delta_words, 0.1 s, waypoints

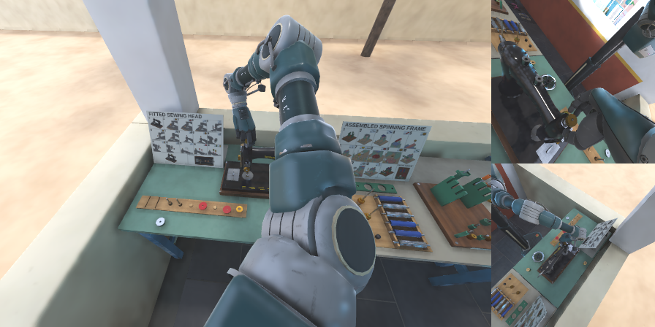R 9 495 538, 0 100 0, 32 0 -95, 33, tips 15 23 124, 23 71 125, 6 71 125, -10 41 66, -21 39 59. Base. Head -57 50. Camera 797, 0 77 64, 100 0 0

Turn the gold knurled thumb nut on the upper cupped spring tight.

R up 2 near 2 tipaway 0 open 1t499500500m500501500r500501499l500500500 B500500500 E502499
